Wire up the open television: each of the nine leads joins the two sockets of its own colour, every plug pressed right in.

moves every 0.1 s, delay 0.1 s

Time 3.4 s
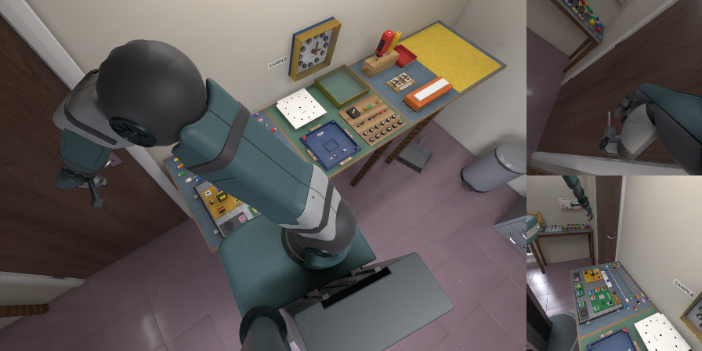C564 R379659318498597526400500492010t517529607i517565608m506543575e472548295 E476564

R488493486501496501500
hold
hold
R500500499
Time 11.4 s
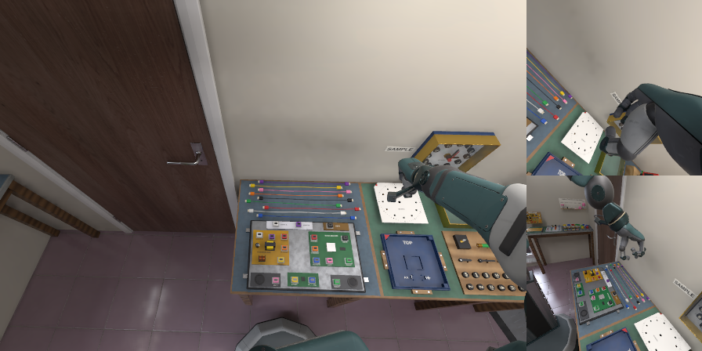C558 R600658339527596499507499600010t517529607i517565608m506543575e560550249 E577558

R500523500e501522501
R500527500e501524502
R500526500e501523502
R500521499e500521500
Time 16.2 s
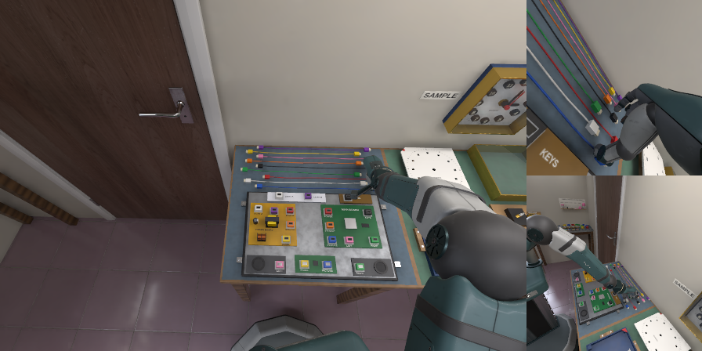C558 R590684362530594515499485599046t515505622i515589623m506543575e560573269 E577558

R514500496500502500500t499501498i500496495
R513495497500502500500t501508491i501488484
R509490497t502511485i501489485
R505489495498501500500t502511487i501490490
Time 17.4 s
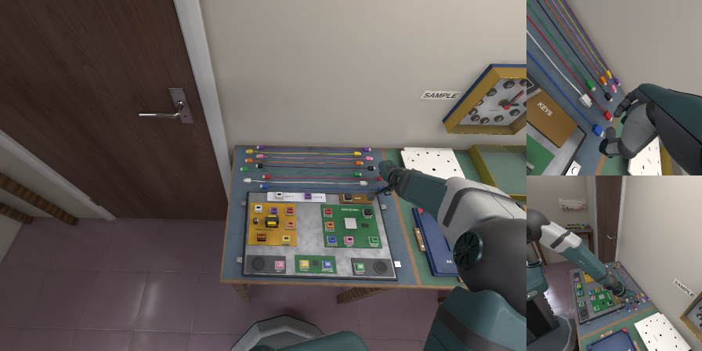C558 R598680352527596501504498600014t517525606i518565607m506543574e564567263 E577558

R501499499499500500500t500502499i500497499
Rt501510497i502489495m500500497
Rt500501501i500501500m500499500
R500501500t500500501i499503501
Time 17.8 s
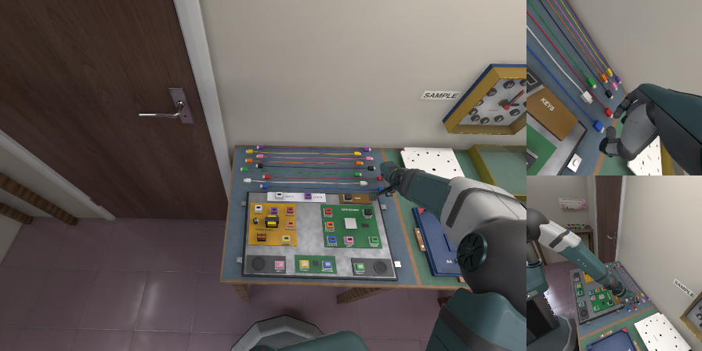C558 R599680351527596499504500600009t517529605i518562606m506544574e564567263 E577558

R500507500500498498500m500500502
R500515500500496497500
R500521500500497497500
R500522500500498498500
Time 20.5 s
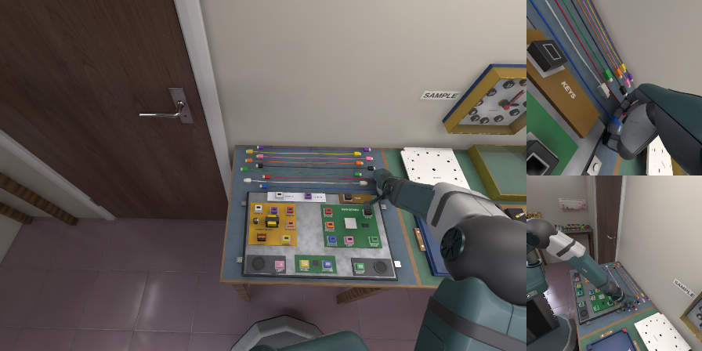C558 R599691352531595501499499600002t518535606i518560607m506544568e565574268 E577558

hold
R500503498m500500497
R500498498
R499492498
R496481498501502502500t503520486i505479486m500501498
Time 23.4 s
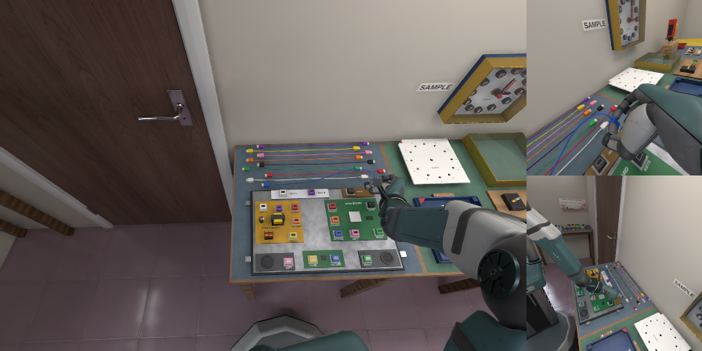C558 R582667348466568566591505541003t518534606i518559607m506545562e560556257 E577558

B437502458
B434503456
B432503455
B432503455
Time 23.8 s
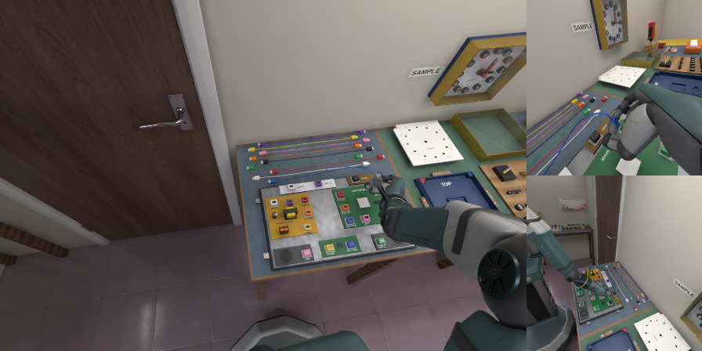C558 R582667348467568566591505541003t518534606i518559607m506545562e561556258 E577558

B433503457
B437503459
R501500500 B442502463
B449502468
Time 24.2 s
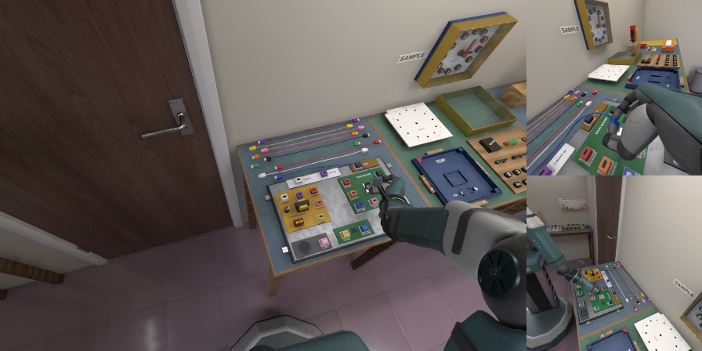C558 R582666348467568566591505541003t518534606i518559607m506545562e561556258 E577558

B458501472
B467501478
B477501485
R499500501 B489501493
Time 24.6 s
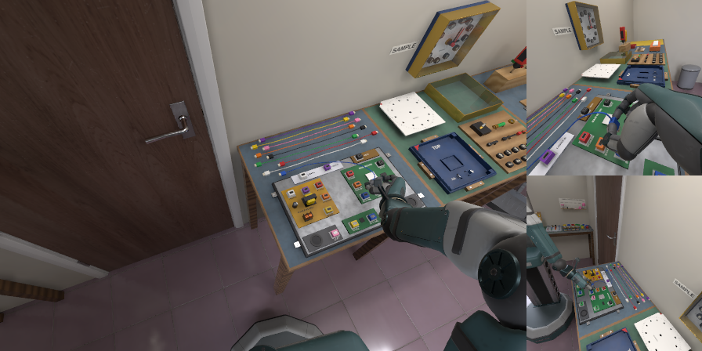C558 R582666348467568566591505541003t518534606i518559607m506545562e560556257 E577558

hold
hold
hold
hold
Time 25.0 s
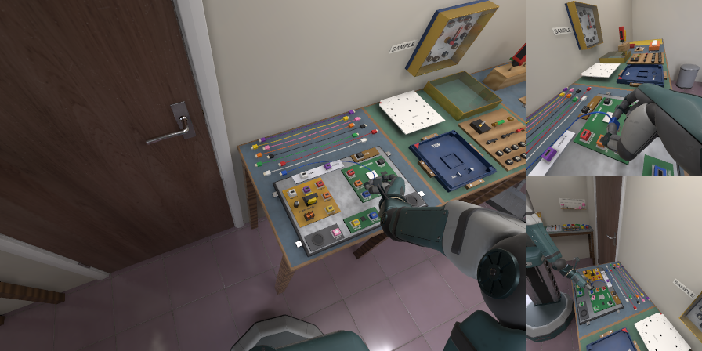C558 R582667348466568565591505541003t518534606i518559607m506545562e559556256 E577558

R500500499
hold
hold
hold
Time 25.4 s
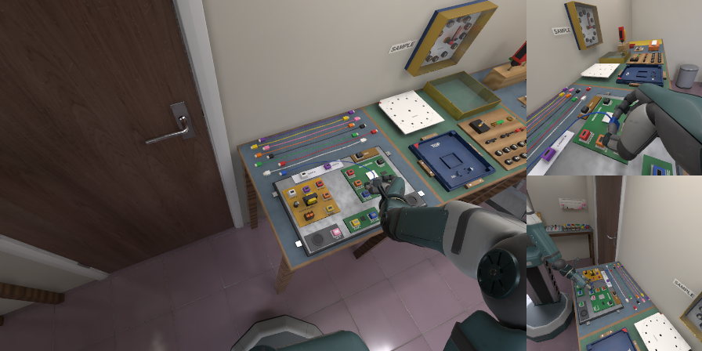C558 R582667348466568566591505541003t518534606i518559607m506545562e559556256 E577558

R500504500498500500500t501508496i502491495 B500500500
R500509500495499501500t500506497i501493496
R499516501492499501500t500504498i501495497
R499520502490498502500t500503498i500496497
R499519501491499502500i501496498
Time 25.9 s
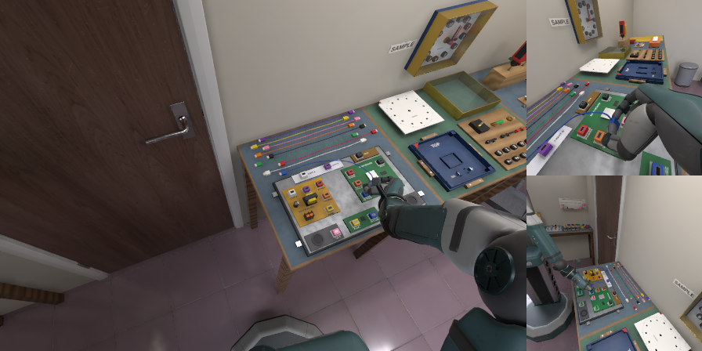C558 R582670348465571561590509542003t518534606i518559607m506545562e559558258 E577558

R499513501494499501500t500502499i500497498
R500506500497499500500
Ri500498499m500500501
hold
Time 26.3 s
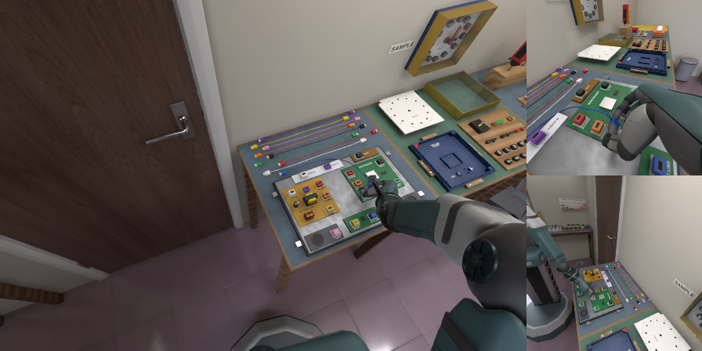C558 R581677348463576553589514543003t518534606i518559607m506545562e560561260 E577558

Rt500501500m500499502
R500500499
R499503498t500502500i500497499
R499505498t500503499m500500501
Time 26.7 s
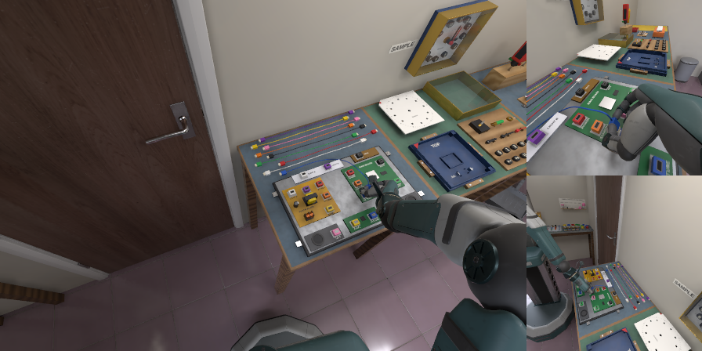C558 R581677348463576553589514543003t517533606i518559607m506544564e560561260 E577558

R499505498
R500504499m500500501
R500504502
R500503505501500500500
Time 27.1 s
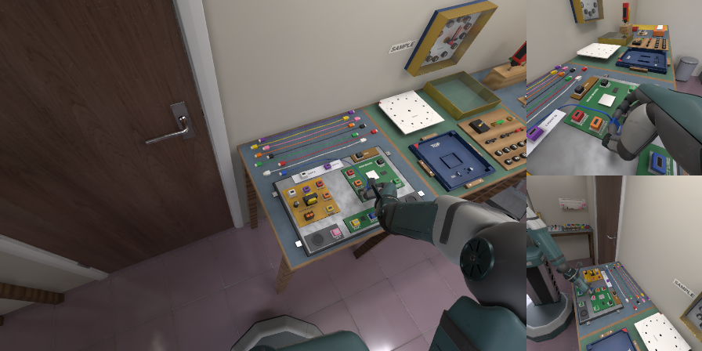C558 R581679347463576553589514543003t517534606i518559607m506544565e560562261 E577558

R502502503505501500500
R504501500511503499500
R501501496515503498500
R498502494516502497500
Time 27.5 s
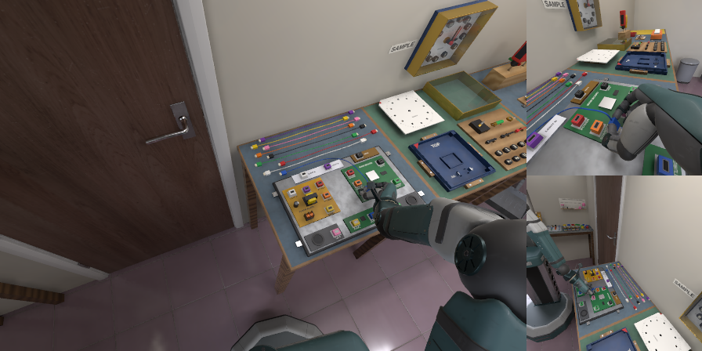C558 R582679349465571561591509541003t518534606i518559607m506544565e561564262 E577558

R499502494514501497500t500504498i501496498m500500499
R502502496510501498500t500505498
R501502496508501498500i501495498m500501498
R498502496508501498500t500506498
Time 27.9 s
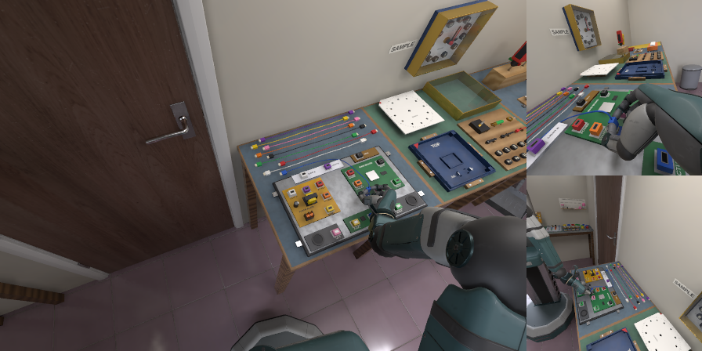C558 R582679347469560574591498540003t518534606i519559607m506544565e562568265 E577558

R499502496507500498500i501494497
R500502497506500499500m500500499
R500502498504500499500
hold
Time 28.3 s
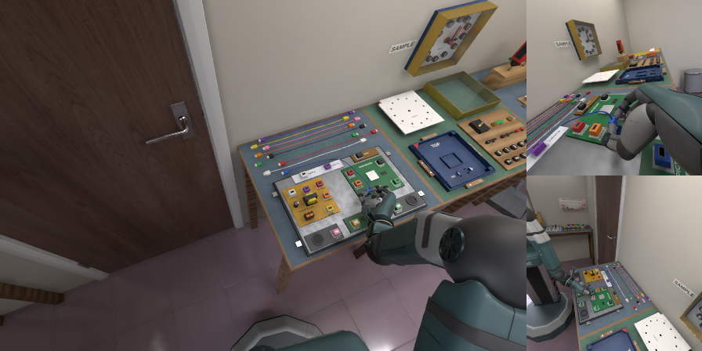C558 R582679346471553579592492539003t518534606i519559607m506545563e563572267 E577558

hold
hold
R500501500496499499500t500512494i502488494m500500501
R500501500494498498500t502520488i504481488
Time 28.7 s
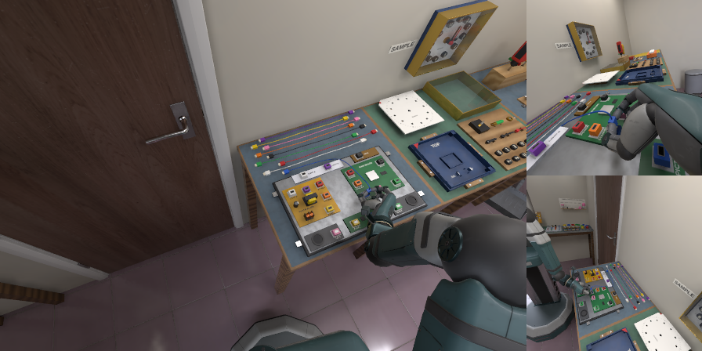C558 R582679346471553579591491539003t518534606i518559607m506545563e563572267 E577558

R499501500500500500500t502524484i505478484
R499501500507502503500
R500502500508502503500t502525484i505477483m500500499
R500502500505501502500t502525483
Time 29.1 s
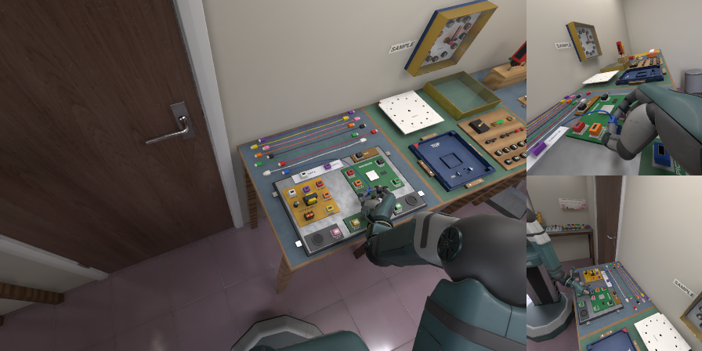C558 R582679346471550581592491538003t518534607i518559608m506545564e563573268 E577558

R500503500500500500500i505477483
R500503501496499499500
R500504501496499499500
R500505500
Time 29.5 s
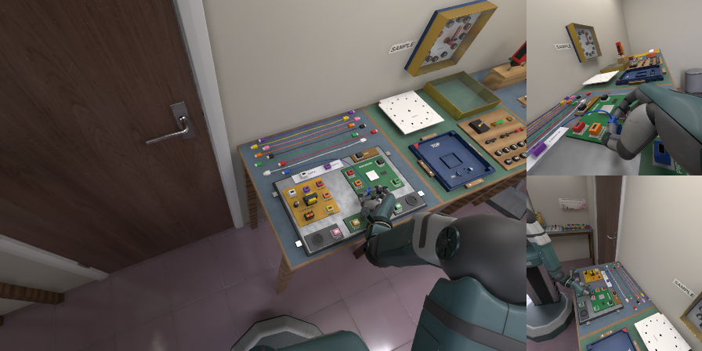C558 R582680346471552580592491539002t519535607i519559608m506545563e563573268 E577558

R500506500
R500507500
hold
hold
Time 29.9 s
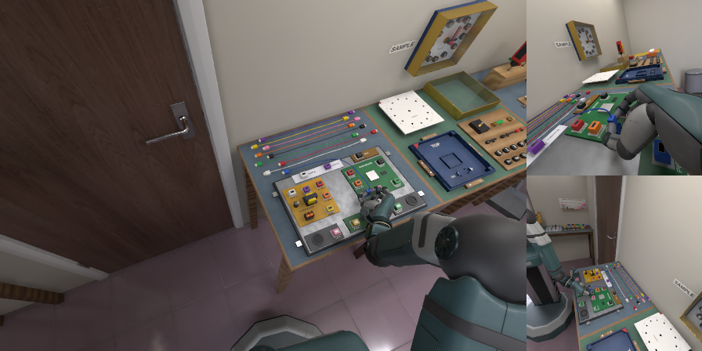C558 R582681346471553580592491539002t519535607i519559608m506545563e563574268 E577558

hold
R500501500t501515492i503486492
R500500500t500501499i500498499
Rt500498500i500502500
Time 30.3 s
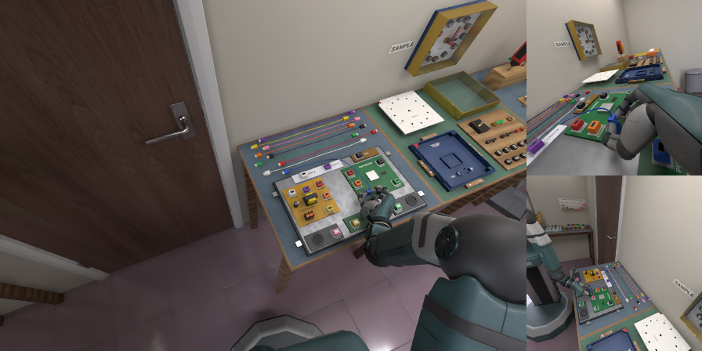C558 R582681346471553580592491539003t519534607i518559608m506545563e563574268 E577558

R500500500t500496501i500504500
R500497500i500503500
R500493500t500498500
R500489500t499500499i500501500m500499504
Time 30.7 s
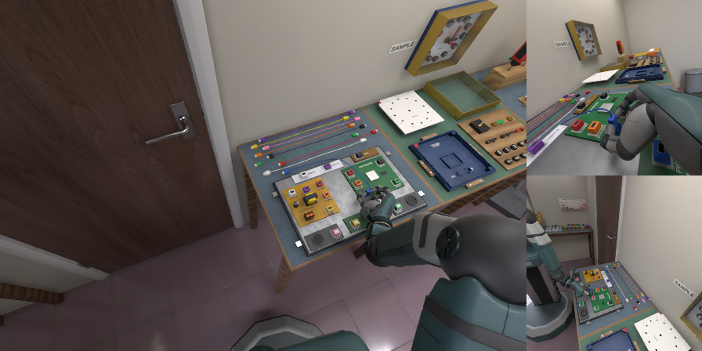C558 R582680346471553580592491539008t519531608i518562608m506545563e563573268 E577558

R500487501t499500499m500499506
R500490501
R500495501m500500506
Rm500500506
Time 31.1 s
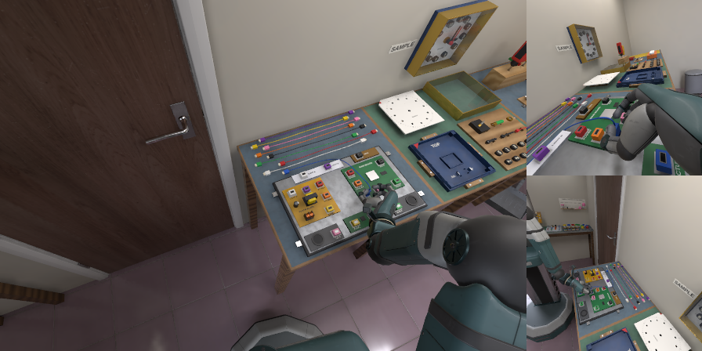C558 R582676346471553580592491539007t518531607i518563608m506544568e563570266 E577558

hold
Rt499505500i500495500m500500503
hold
hold
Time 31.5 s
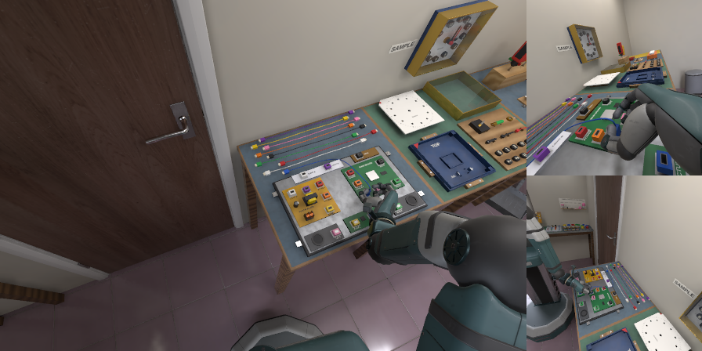C558 R582676346471553580592491539004t518533607i518561608m506544574e563569266 E577558

Rt500502500i500495500
Ri501495500
Rt501501500i501495500
Rt501502500i501495500
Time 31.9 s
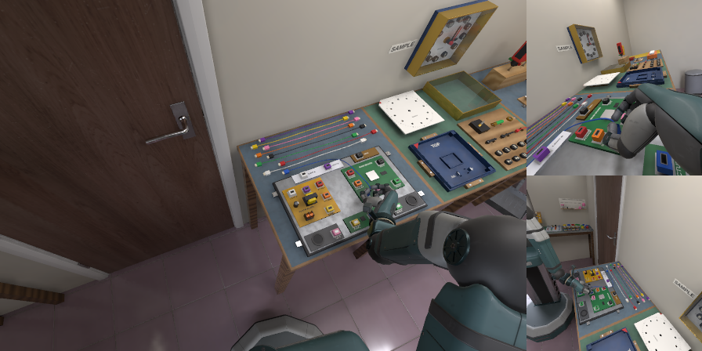C558 R582676346471553580592491539000t517536607i519555608m507544574e563570266 E577558

Rt500503500
Ri501495499
Rt500504499i501495498
R500501500t500505499
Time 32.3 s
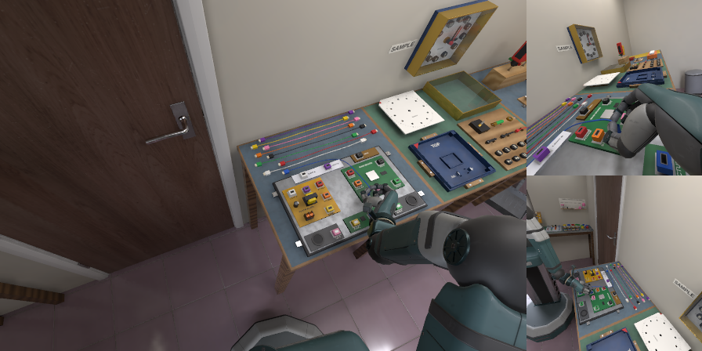C558 R582676346471553580592491539000t518538607i520551608m506544574e563570266 E577558

R500502500
R500503500t500504497i500496497
R500506500t501510494i501490493m500500497
R500508500t502516489i503485488
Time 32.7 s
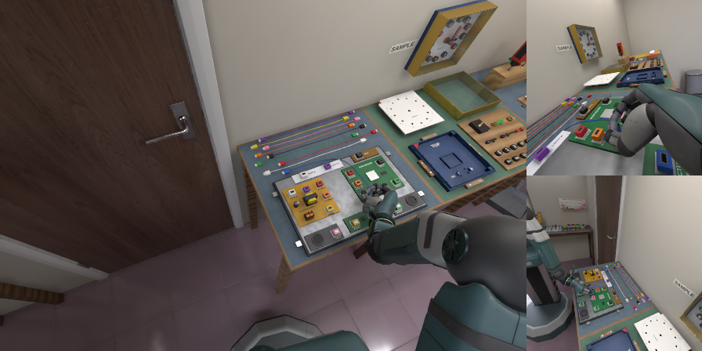C558 R582676347471553580592491539000t518540606i520550607m506544574e563570266 E577558

R500510499t502517489i504484488m500500497
R500513500m500500497
R500515500i503485489m500500497
R500514500m500500497
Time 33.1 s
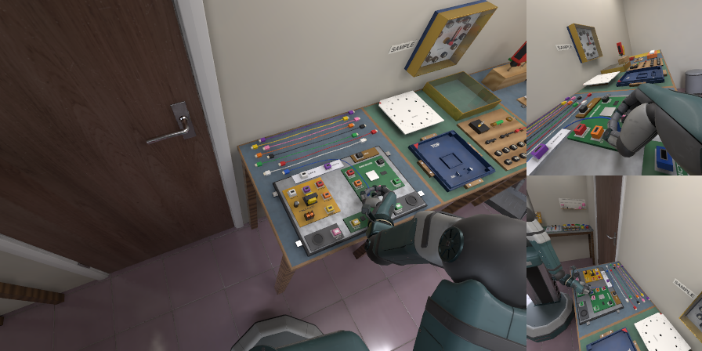C558 R582678347471552580592491539000t520540605i520549606m507544570e563572267 E577558

Rm500500497
Ri503485490m500500497
Rm500500497
Rm500500497
hold
R500511499t499511494i502491494m500500501
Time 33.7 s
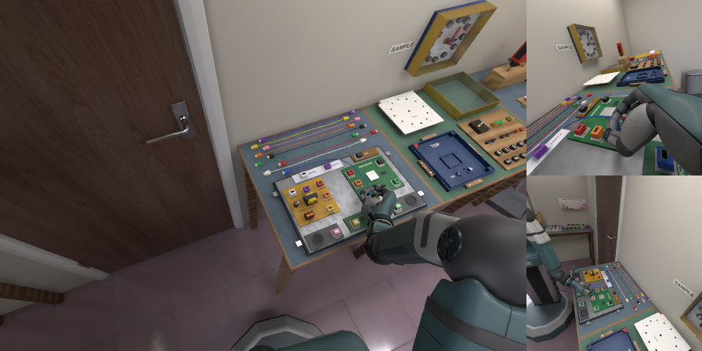C558 R582678348471552580592490539000t521540605i520549606m507544565e563572268 E577558

R500509499t498500499i500504499m500500506
R500507500t497492503i498512502m500499508
R500503500t497490503i498514502m500500504
R500500499t495488504i497514504m499500505
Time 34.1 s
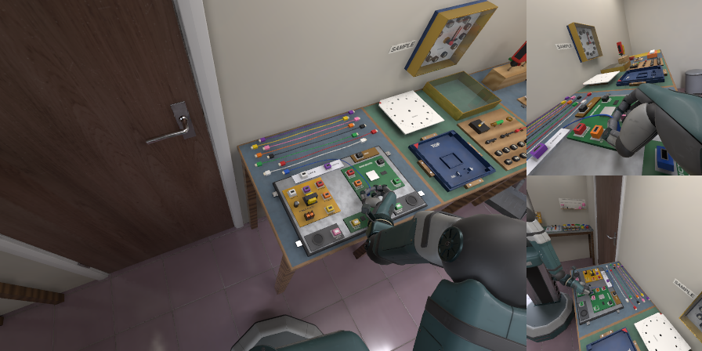C558 R582678347471553580592491539000t521539605i519555605m507543571e563572267 E577558

R500498498t495490502i498510502m500500502
R501493495500501500500t495492501i499502501m500500502
R503487491t498491499i500505499m500500501
R502480486t498483503i498515503
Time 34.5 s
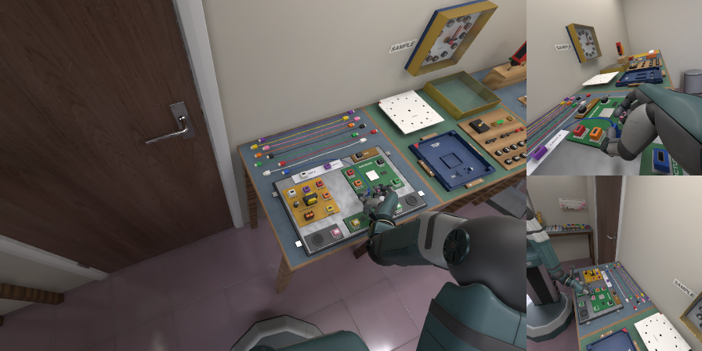C558 R582676345471553580592491539012t516528607i517566608m507543573e563570266 E577558

R498475484499500499500t499483511i498523515
R485476489496497498500t499484515
R469481496493492497500t500491511
R453488505491488495500
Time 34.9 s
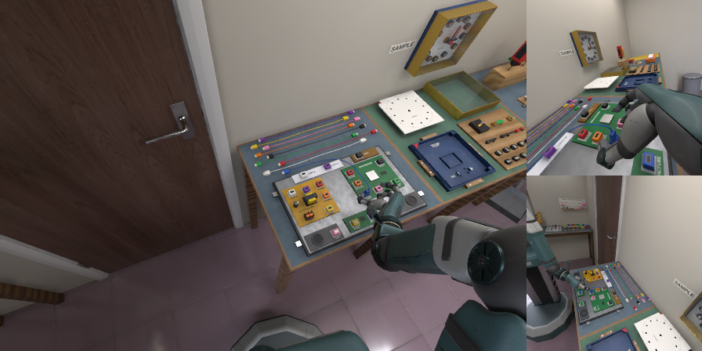C558 R579667340470556577591491541042t515508619i515588622m506543574e560560259 E577558

R442493511490484494500t500499501
R436496514490482493500t500499500
R434497514490482493500
R433498514490481493500
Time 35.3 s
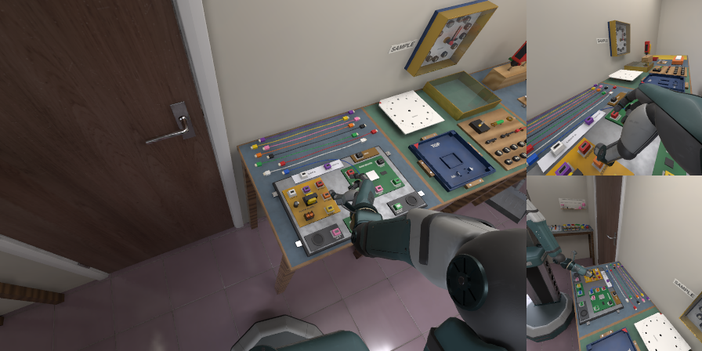C558 R555664343461570560578490562045t515506622i515589623m506543574e550553256 E577558

R432497514490481493500
R432497514491481492500
R432497514492481492500
R432497514492481492500
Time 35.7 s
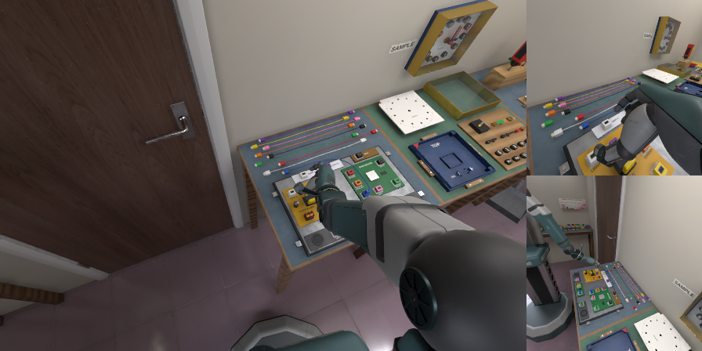C558 R527664348456581538557493582046t515505622i515589623m506543574e538551255 E577558

R432498514492481492500
R437498513493483492500
R443498511494485493500
R457498508496489495500
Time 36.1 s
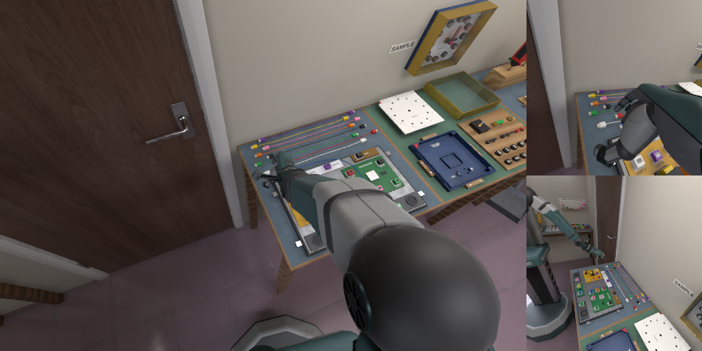C558 R501663353459590517533497594046t515505622i515589623m506543574e528554257 E577558

R472499505497493497500
R486499502499496499500
hold
R499500499500500500500
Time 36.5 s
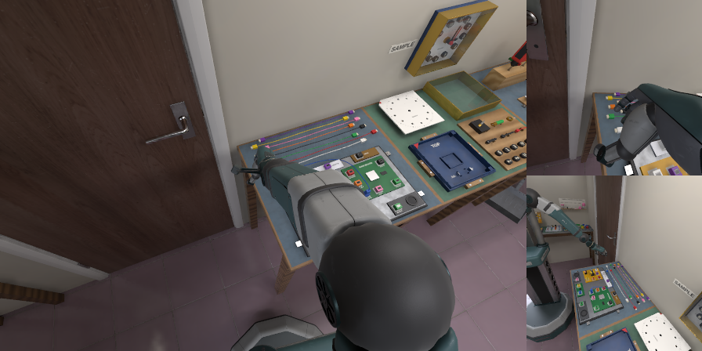C558 R490663355462592510524499597046t515505622i515589623m506543574e523556258 E577558

hold
R500500500
B501500499
B508500493
B521500481
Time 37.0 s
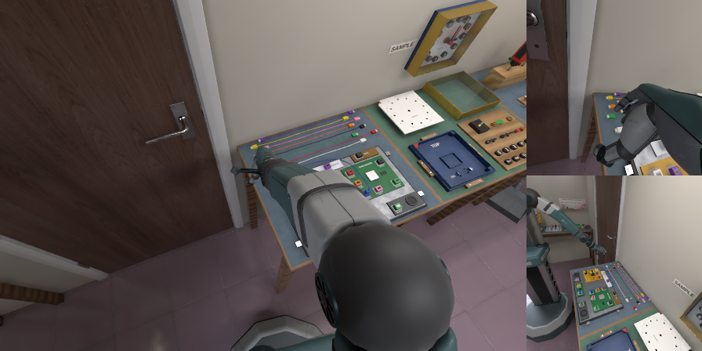C558 R491663355462592510524500597046t515505622i515589623m506543574e523556258 E577558

B537499467
R504500501 B549498455
B557497449
R501499499 B559497447
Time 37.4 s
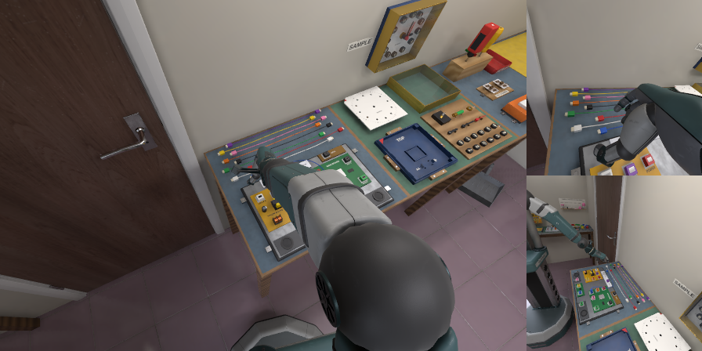C558 R491663355462592510524500597046t515505622i515589623m506543574e518556257 E577558

B557497450
B550498457
B539499467
R498500499 B525499478
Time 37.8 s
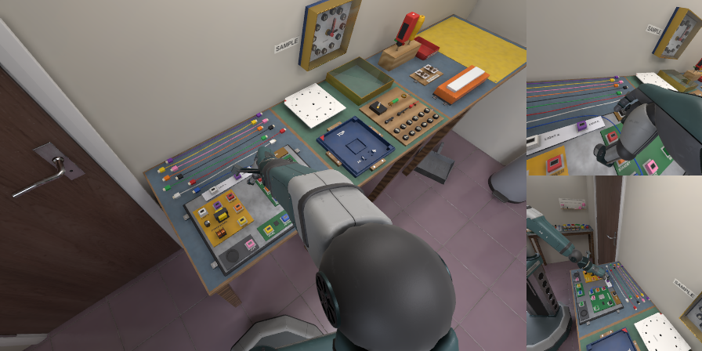C558 R490663355462592510524500597046t515505622i515589623m506543574e519556257 E577558

R497500499 B511500491
B507500506
R498500500 B513500521
B525500534
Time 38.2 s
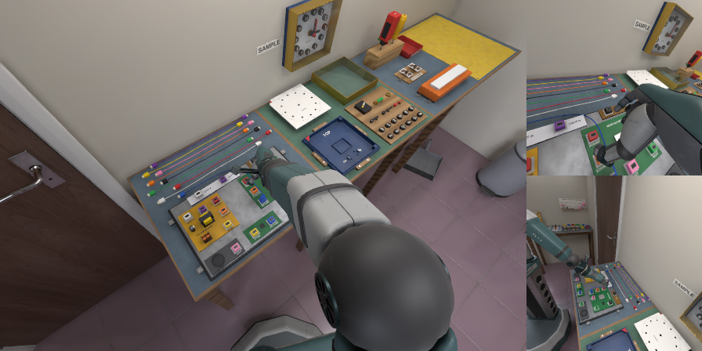C558 R491663355462592510524500597046t515505622i515589623m506543574e523556258 E577558

R502500500 B535501545
B543502556
B549503565
R500500500 B555503571
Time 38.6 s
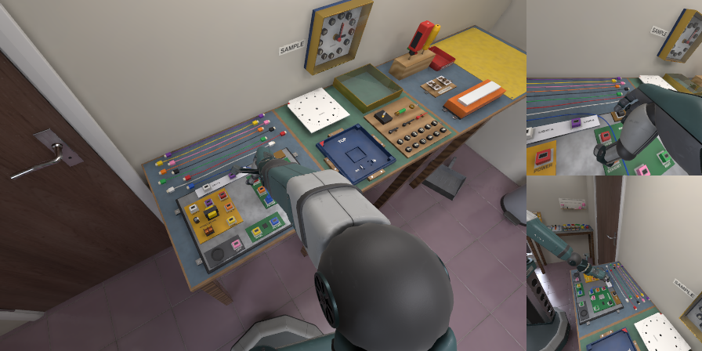C558 R490663355462592510524500597046t515505622i515589623m506543574e522556258 E577558

R500500500 B559504575
B560504577
B559504577
R499500500 B558504574
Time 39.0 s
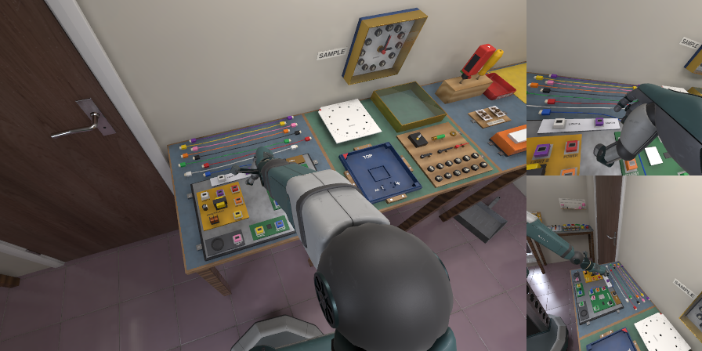C558 R490663355462592510523500597046t515505622i515589623m506543574e521556258 E577558

B555504570
B549503563
B542503554
B534502543
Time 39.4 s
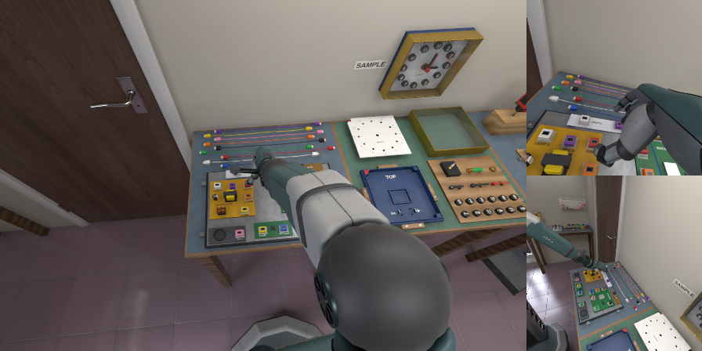C558 R490663355461592509523500597046t515505622i515589623m506543574e522556258 E577558

R500500500 B525501530
R501500500 B515501517
hold
R500499500
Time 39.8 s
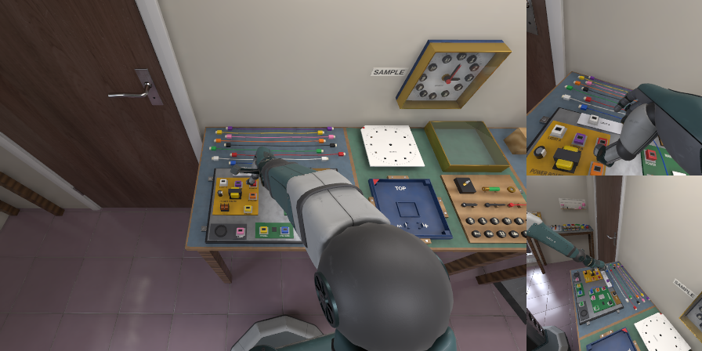C558 R490663355462592510524500597046t515505622i515589623m506543574e522556258 E577558

hold
hold
R491501504500498500500 B500500500
R478503510500495499500
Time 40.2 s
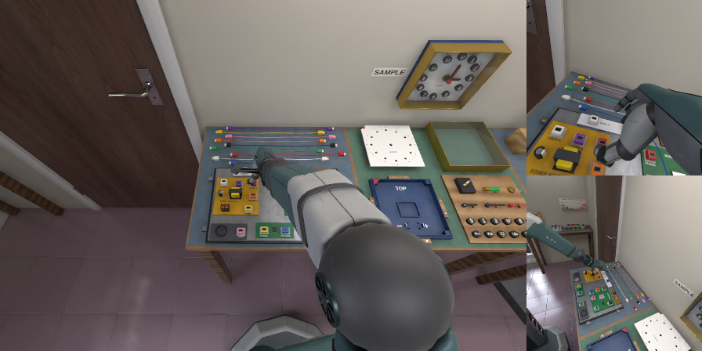C558 R490663355462592510523500597046t515505622i515589623m506543574e522556258 E577558

R460506518500492497500
R446508525499489497500
R436509529500488497500
R433509530500488496500
